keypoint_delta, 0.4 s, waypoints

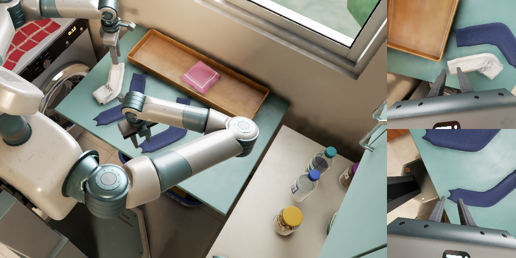R -128 1276 616, 2 100 0, 87 -2 49, 39. L -260 1287 1008, 0 100 -8, -8 -8 -99, 34. Base. Camera 2205, 4 88 47, 100 -5 0

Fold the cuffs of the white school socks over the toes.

R500500500 L497546500501499496499500505 B500500500
